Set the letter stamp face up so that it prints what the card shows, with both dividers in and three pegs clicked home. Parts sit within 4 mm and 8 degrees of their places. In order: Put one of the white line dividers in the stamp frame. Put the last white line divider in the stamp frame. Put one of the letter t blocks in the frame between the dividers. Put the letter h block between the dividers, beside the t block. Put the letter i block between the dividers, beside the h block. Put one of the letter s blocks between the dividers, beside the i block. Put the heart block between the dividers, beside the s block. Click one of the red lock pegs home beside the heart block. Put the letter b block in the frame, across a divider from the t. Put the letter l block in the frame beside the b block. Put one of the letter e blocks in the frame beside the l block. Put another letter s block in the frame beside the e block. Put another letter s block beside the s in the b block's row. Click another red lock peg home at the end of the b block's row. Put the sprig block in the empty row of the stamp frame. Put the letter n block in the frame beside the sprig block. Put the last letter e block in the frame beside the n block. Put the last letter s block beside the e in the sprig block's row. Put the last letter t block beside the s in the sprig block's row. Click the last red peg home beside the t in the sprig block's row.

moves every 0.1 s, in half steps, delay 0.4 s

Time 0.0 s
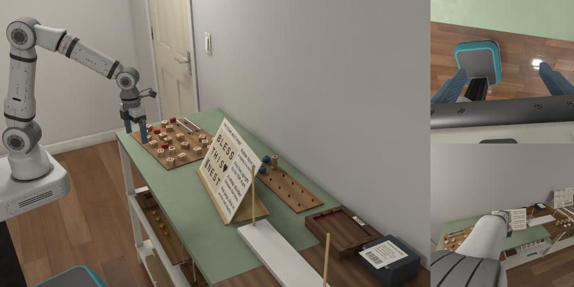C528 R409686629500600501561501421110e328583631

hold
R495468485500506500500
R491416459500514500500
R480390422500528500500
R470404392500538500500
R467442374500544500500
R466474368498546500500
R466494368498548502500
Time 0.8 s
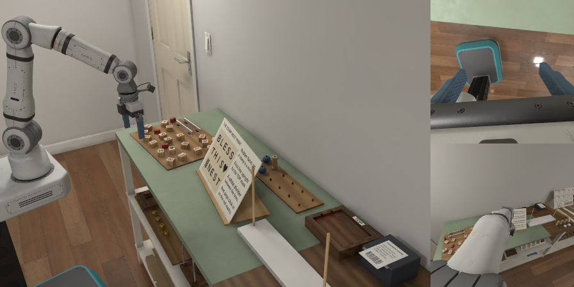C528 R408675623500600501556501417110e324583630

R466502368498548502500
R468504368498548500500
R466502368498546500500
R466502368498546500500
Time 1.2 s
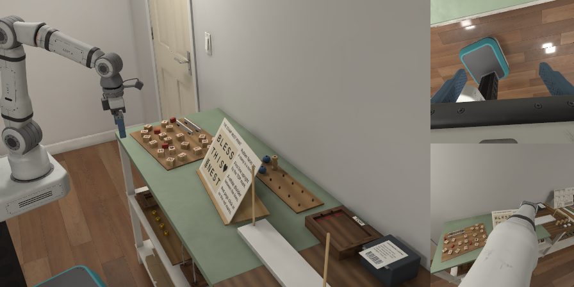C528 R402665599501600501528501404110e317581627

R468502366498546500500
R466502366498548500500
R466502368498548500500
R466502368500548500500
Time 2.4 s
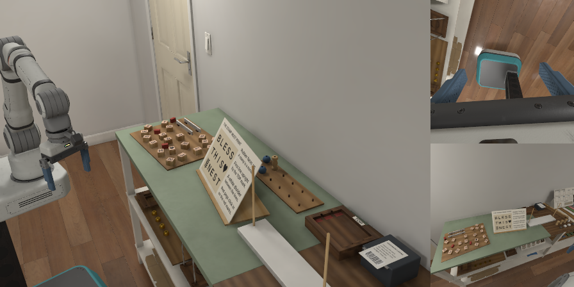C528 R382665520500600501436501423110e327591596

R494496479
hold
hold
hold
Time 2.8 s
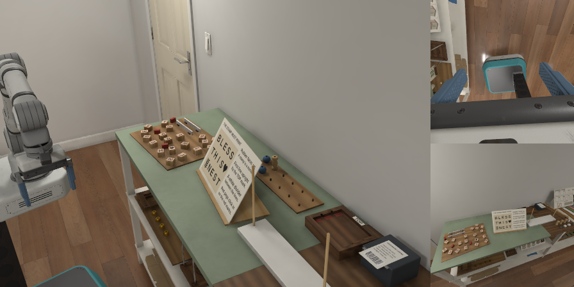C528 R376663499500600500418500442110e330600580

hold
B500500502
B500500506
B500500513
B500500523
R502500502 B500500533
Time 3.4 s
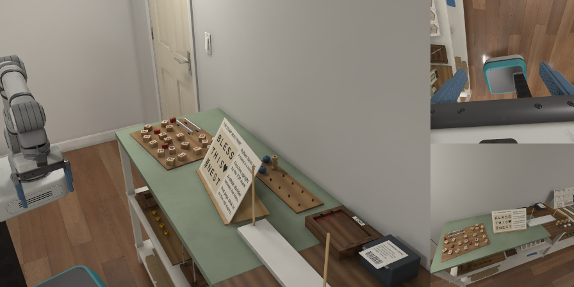C528 R376663497500600500417500444110e330601578

R502500502 B500499542
B500499551
R503500504 B499499558
B499498567
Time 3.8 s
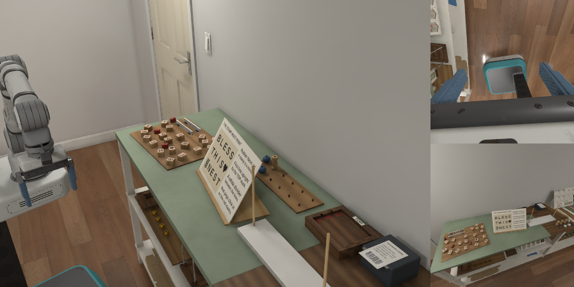C528 R379663500500600500419500442110e331601579

B499498575
B499497583
R503498504 B498495589
B499495595
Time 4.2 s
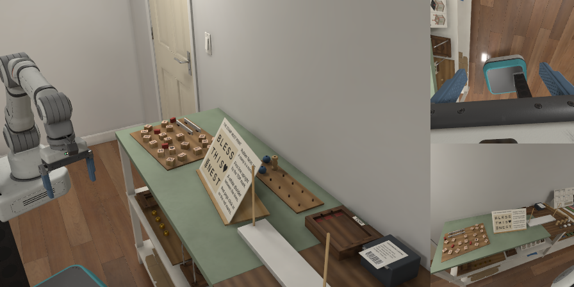C528 R391663510500600500425500434110e335601584

B500495602
B499492606
B498490607
B500492610
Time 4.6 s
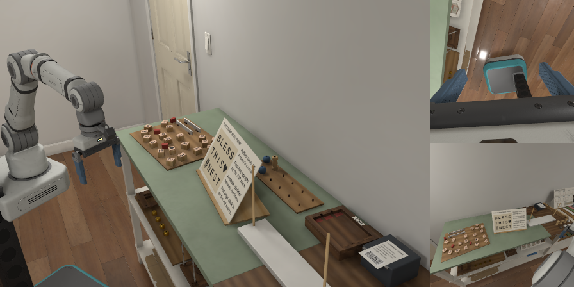C528 R407663528500600500437500423110e339601591

B498491615
R499496508 B495486612
B496488608
B499492605
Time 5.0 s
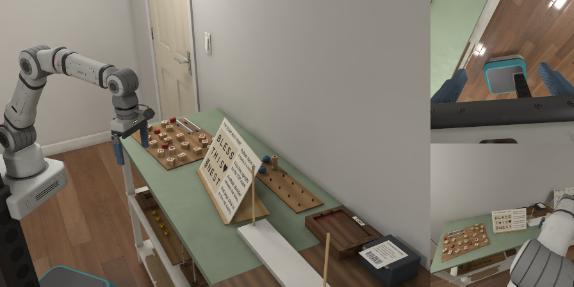C528 R425664558499600500456500410110e344601604

B497488609
B494483601
R517514479502500502500 B500489592
B501490599
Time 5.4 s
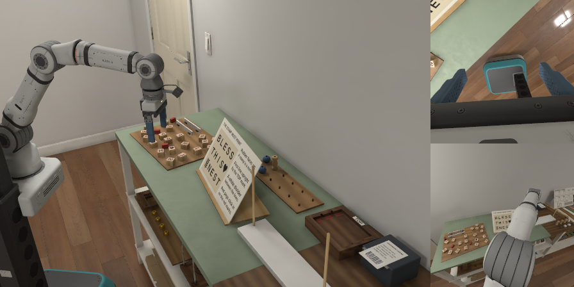C528 R437664598499600500482500402110e347601620

B499484595
R516510489 B500484592
B504489588
B501485593
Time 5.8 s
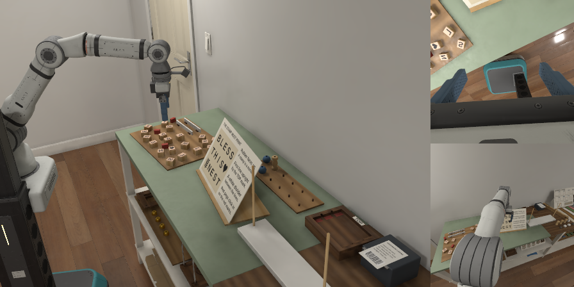C528 R436663639500600500509500400110e345601636

B498480583
B502485570
B504487570
R483488505 B503483571
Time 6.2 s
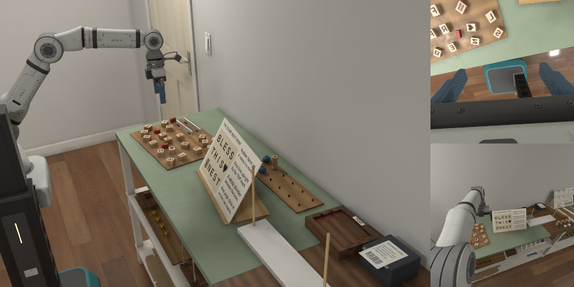C528 R426661675501600500533500406110e339601649

B503482572
B503484570
B501482569
B498480560
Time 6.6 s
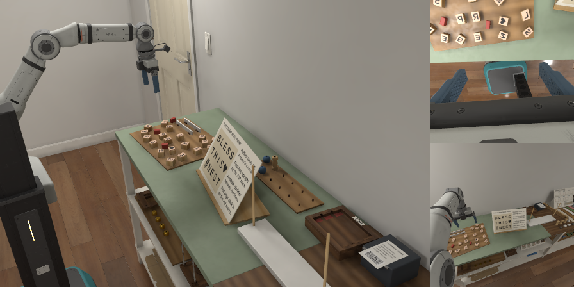C528 R417662695501600500548500412110e334601657

B498481551
R500500498 B498482543
B497480535
B496480527
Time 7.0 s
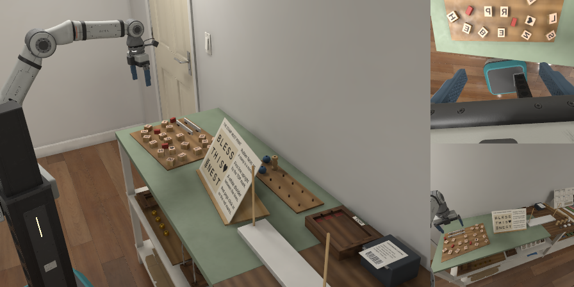C528 R403662717501600500562500421110e327601664

B496480520
R498498498
hold
R504502499
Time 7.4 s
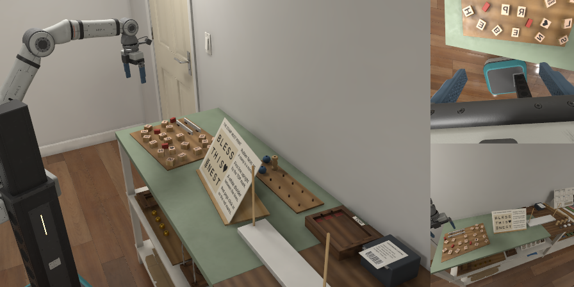C528 R395663726500600500568500427110e322601668

hold
hold
hold
hold
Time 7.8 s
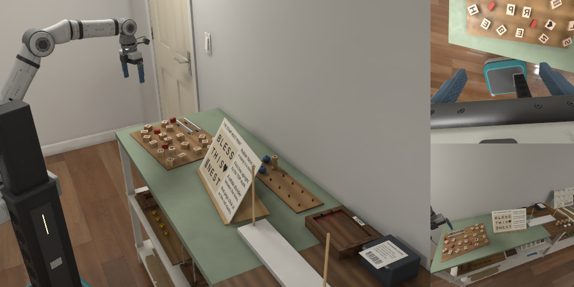C528 R393663728500600500570500428110e321601669

B499500500
B495500499
B487500498
B479500496
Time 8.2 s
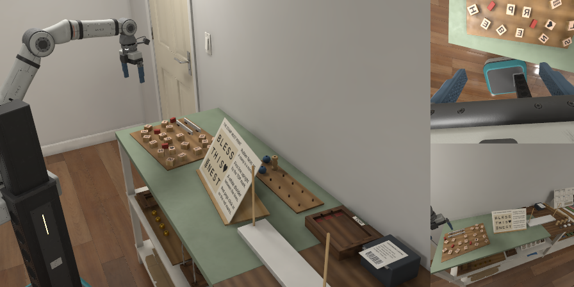C528 R393663728500600500570500428110e321601669

B474501491
B469501489
B465501486
B460502483
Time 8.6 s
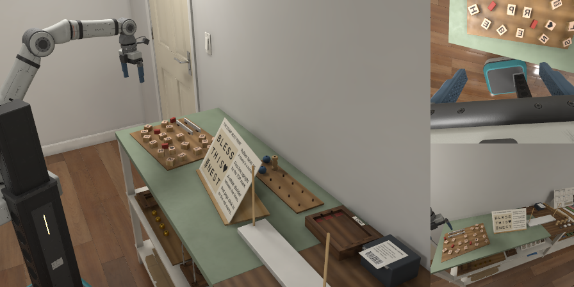C528 R394663728500600500570500429110e322601668

B456502480
B452503479
R502500498 B450503479
B447504480
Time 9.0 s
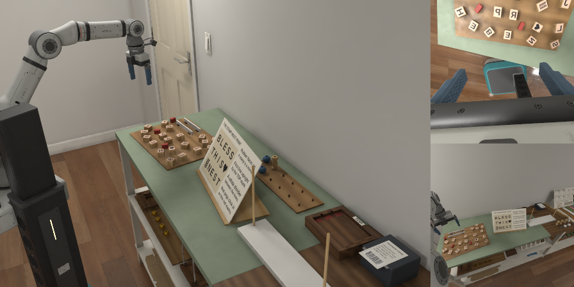C528 R404663719500600500570500429110e331601660

B445504481
R500500500 B444505483
B444505485
B445505489
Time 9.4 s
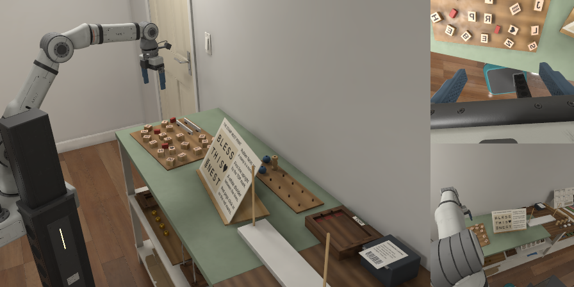C528 R419663704500600500568500427110e346601647

B446505493
B448505496
B449505498
B453505502
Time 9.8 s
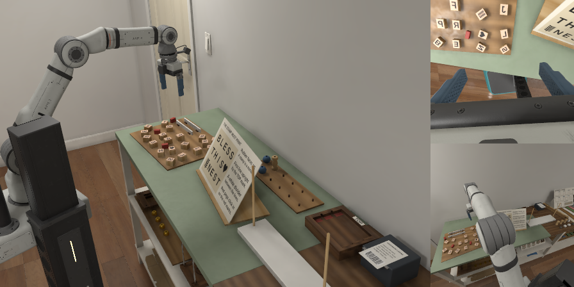C528 R443663681500600500565500424110e364601629

B457505504
R498500502 B462505506
B467505509
B473505511
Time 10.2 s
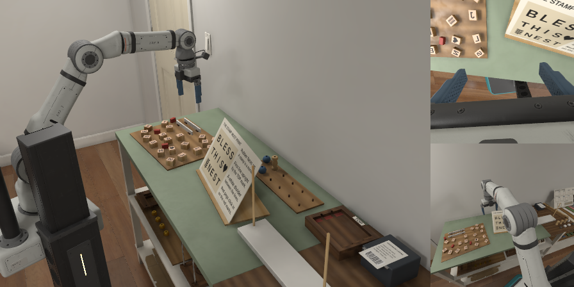C528 R461663661500600500562500421110e381601612

B479505512
B485505512
B491505511
hold
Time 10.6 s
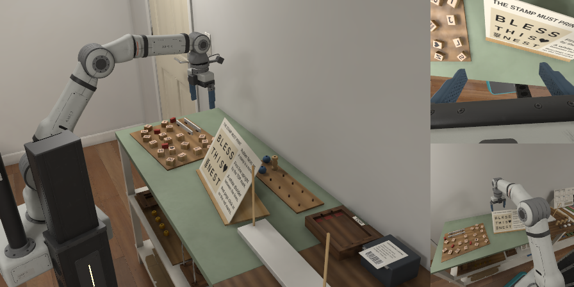C528 R472663648500600500560500420110e393601599

B497505509
B492504504
B486504500
B480504495
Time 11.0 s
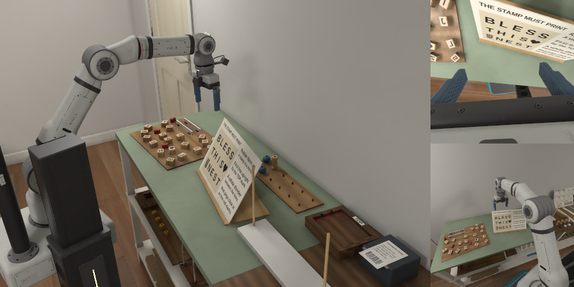C528 R477663642500600500560500420110e397601594

B474504491
B469504491
B464504491
B459504489
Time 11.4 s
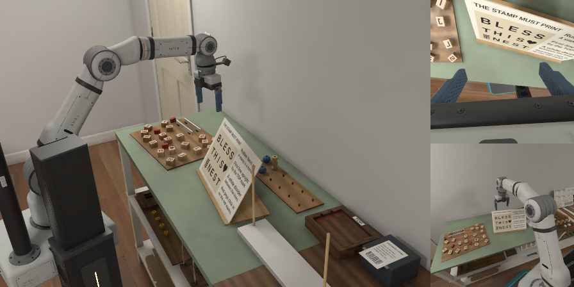C528 R480663639500600500560500420110e400601591

B455504486
B452504484
B449504482
B447504481
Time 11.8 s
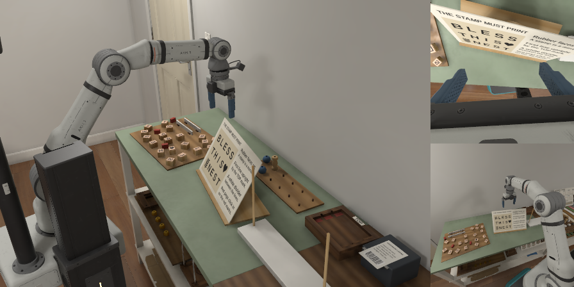C528 R492663623500600500556500417110e409601579

B446504480
B445505479
R500500500 B445505480
B446505481
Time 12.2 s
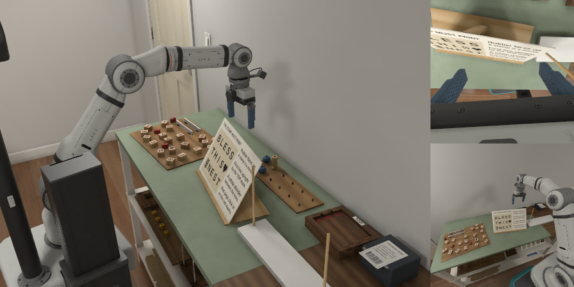C528 R509663599500600500551500414110e423601561

B448505483
R499500504 B450505483
B453506486
B457506487
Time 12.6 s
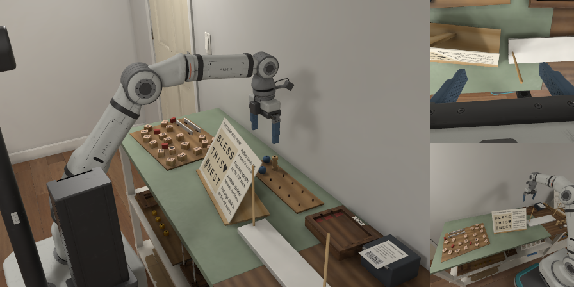C528 R526663571500600500545500411110e438601539

B461506490
B465506495
B470506498
B476507502
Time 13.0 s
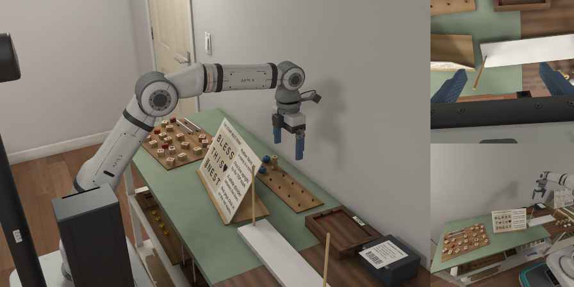C528 R541663545500600500539500408110e451601518

B483507504
B489507505
hold
hold
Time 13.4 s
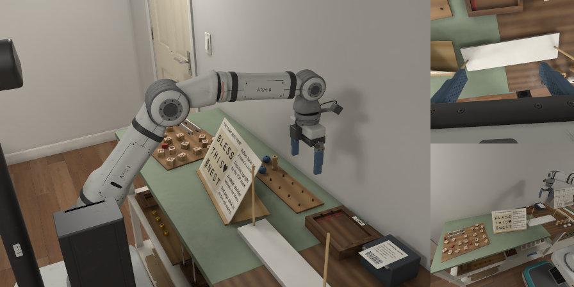C528 R550663526500600500535500406110e460601502

hold
hold
hold
R509522506500500500460 B500500500
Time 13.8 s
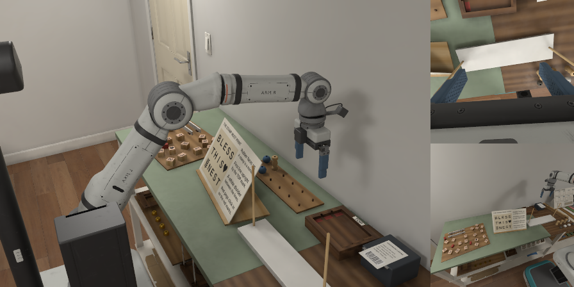C528 R552663523500600500535500406110e462601498

R519550517500500500460
R534584530500500500460
R543606535500498500460
R546616539500498500460
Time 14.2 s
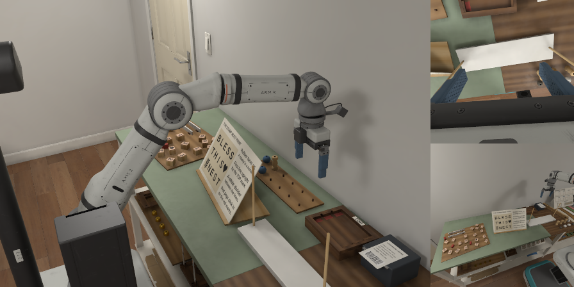C528 R551663523500600500535500406110e462601498

R548618540500498500460
R548618540500500500460
R548618540500500500460
R546618539500500498460
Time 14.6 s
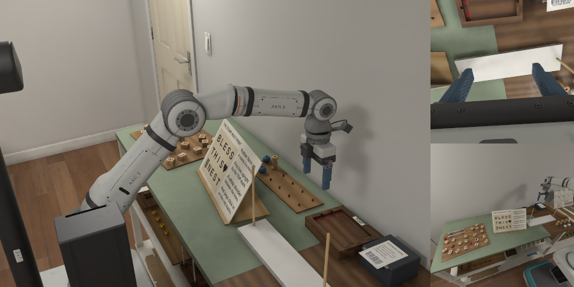C528 R558680529500600500536500407084e469608501

R545614537502498498460
R536592530502498498460
R526566522500500500465
R514542512
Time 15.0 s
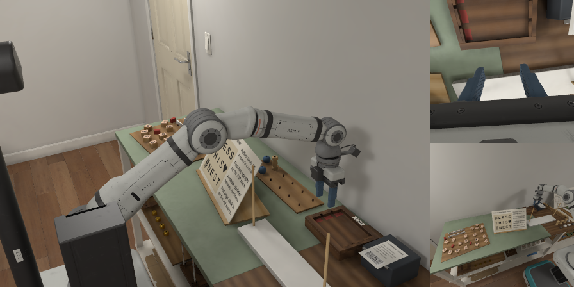C528 R568704537499600500536500407048e481624507

R505532505
R500518500
hold
R500498500
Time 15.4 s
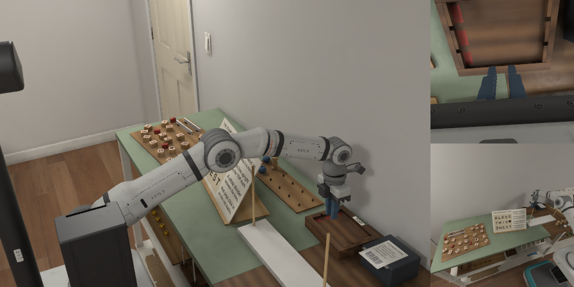C528 R575721542499600500537500407012e489640512

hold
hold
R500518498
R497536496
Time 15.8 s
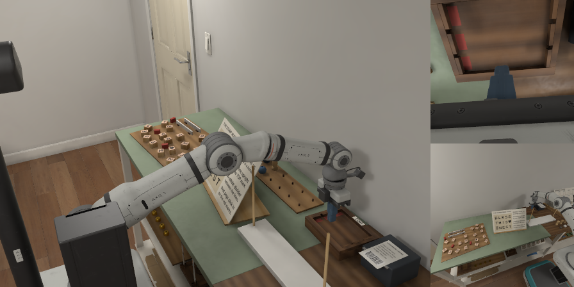C528 R575725543500600500537500407000e490643512

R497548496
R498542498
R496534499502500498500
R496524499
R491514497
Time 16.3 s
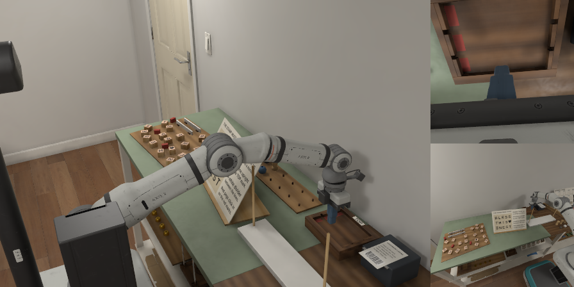C528 R575728542500600500537500407000e491644512

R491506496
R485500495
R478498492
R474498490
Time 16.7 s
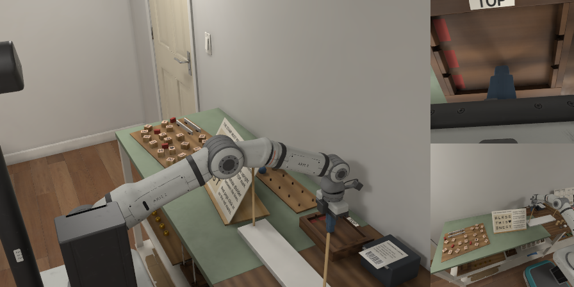C528 R574735542501600500537500407000e491646512

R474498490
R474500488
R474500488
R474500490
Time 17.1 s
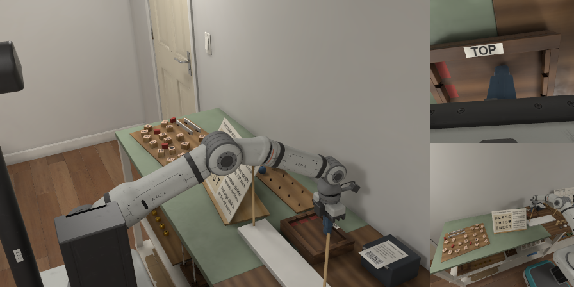C528 R571736541501600500537500407000e490642512

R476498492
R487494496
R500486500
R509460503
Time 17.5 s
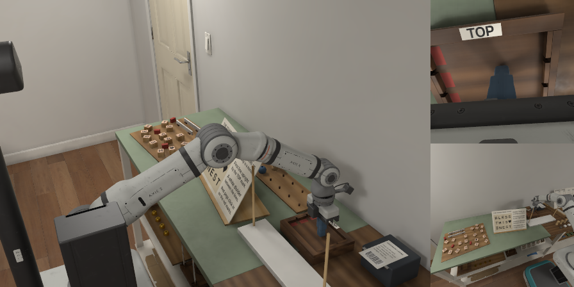C528 R566736539501600500536500407000e487635511

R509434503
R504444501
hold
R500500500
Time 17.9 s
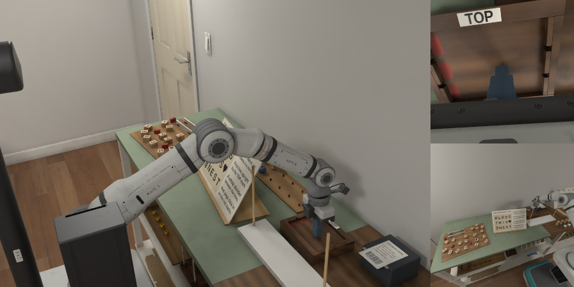C528 R563735538501600500536500407000e485632510

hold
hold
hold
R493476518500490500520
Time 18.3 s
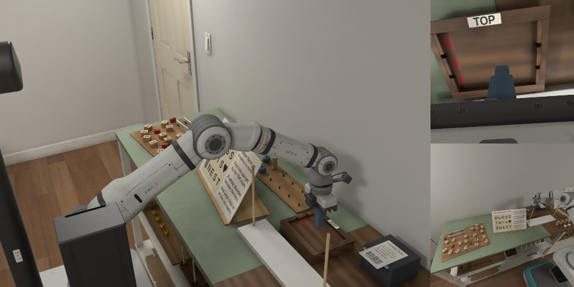C528 R564726538501600500537500407000e484629509

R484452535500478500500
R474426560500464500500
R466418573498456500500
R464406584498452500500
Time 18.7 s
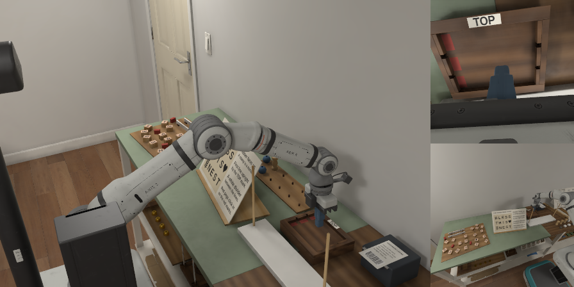C528 R564726538501600500537500407000e484629509

R460404584500450500500
R462402584500450502500
R462402582500450502500
R462402584500452500500
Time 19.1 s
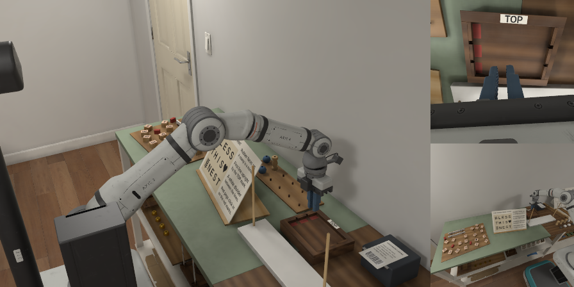C528 R560713548501600500556500417016e479624513

R464404580500454500500
R471422564500462500500
R480446544500472502500
R490474522500484502500
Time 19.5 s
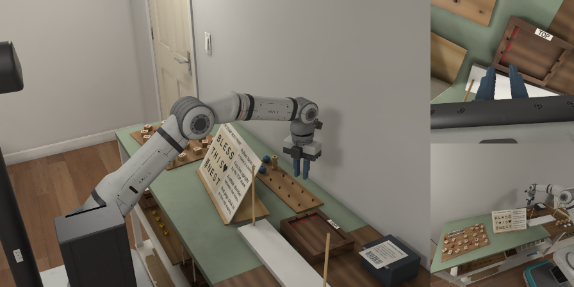C528 R552693565500600500581500442020e472619520

hold
R500500500500500500500
R500500500
hold
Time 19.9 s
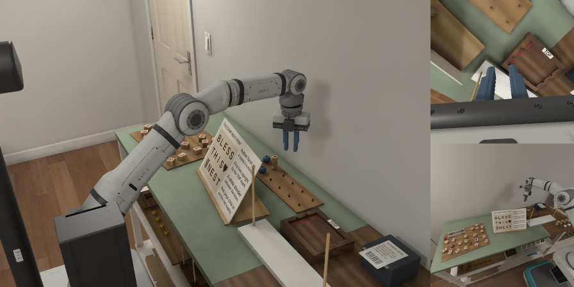C528 R546677579500600500594500466020e469620526

B501500500
B504500500
B509500500
B514500500
B518500500
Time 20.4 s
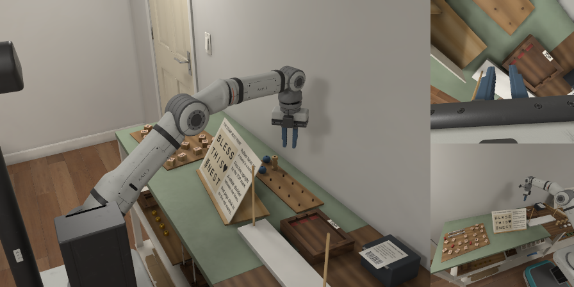C528 R545676580500600500595500468020e469620527

B523500500
B528500500
B533500500
B537500500
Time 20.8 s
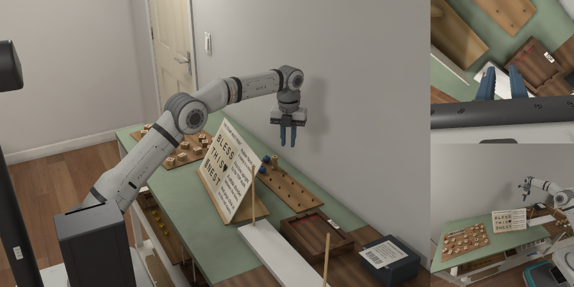C528 R544676582500600500595500468020e467620530

B541500500
B544500500
B548500500
B551500500
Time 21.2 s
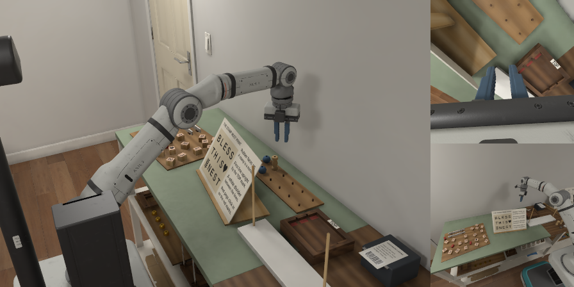C528 R539676592500600500595500468020e463620539

B554500500
B556500500
B558500500
B560500500
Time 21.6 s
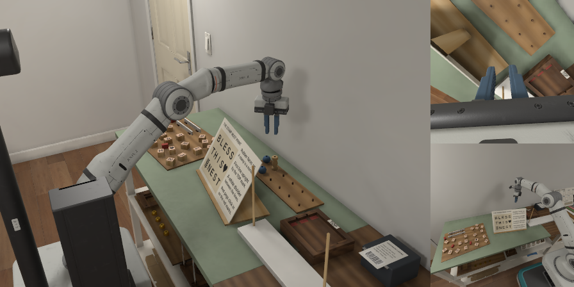C528 R532676608500600500595500468020e456620555

B562500500
B562500500
B562500500
B563500500
